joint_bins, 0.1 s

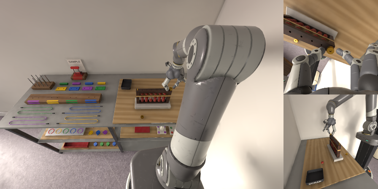R joints 13 15 -5 106 -18 70 38, 530 -146 214, 0 0 -100, 25 -97 0, 35, tips 0 -30 176, 30 119 162, 0 28 178, -30 125 157. Torso joints 757. Base. Camera 17 144 773, 65 -10 -76, -15 -99 0

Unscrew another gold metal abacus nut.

124 128 123 128 130 128 165 57 128 128 128 128 128 128 128 128 128 128 128 128 128 128 128 128
